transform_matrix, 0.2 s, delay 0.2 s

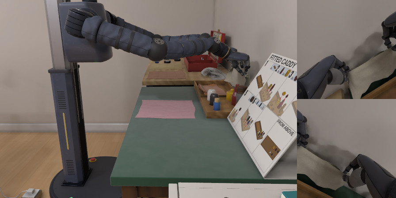R 798 7 881, 34 13 -93, 94 2 35, 0, tips 13 39 123, 17 52 124, 7 45 63, -10 43 56, -22 42 51. L 790 188 885, 35 -13 -93, -94 3 -35, 0, tips 15 -57 118, 24 -58 127, 5 -38 117, -10 -44 55, -22 -42 50. Base. Camera 453 -1313 1150, -10 95 -29, 100 9 -3
right matrix: -0.064 0.937 0.342 0.798 0.991 0.019 0.133 0.007 0.118 0.348 -0.930 0.881; gripper: 0.000; thumb: 0.013 0.039 0.123; index: 0.017 0.052 0.124; middle: 0.007 0.045 0.063; ring: -0.010 0.043 0.056; little: -0.022 0.042 0.051
left matrix: -0.072 -0.936 0.345 0.790 -0.991 0.028 -0.131 0.188 0.113 -0.351 -0.929 0.885; gripper: 0.000; thumb: 0.015 -0.057 0.118; index: 0.024 -0.058 0.127; middle: 0.005 -0.038 0.117; ring: -0.010 -0.044 0.055; little: -0.022 -0.042 0.050
base: 0.000 0.000 0.000

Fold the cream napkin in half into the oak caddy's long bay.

right matrix: -0.047 0.935 0.351 0.798 0.993 0.004 0.122 0.008 0.113 0.354 -0.928 0.890; thumb: 0.019 0.065 0.111; index: 0.022 0.028 0.112; middle: 0.007 0.045 0.064; little: -0.021 0.042 0.051
left matrix: -0.129 -0.932 0.338 0.792 -0.985 0.082 -0.150 0.189 0.112 -0.352 -0.929 0.895; thumb: 0.020 -0.073 0.108; index: 0.019 -0.034 0.117; middle: 0.005 -0.037 0.116; ring: -0.011 -0.043 0.056; little: -0.021 -0.042 0.050
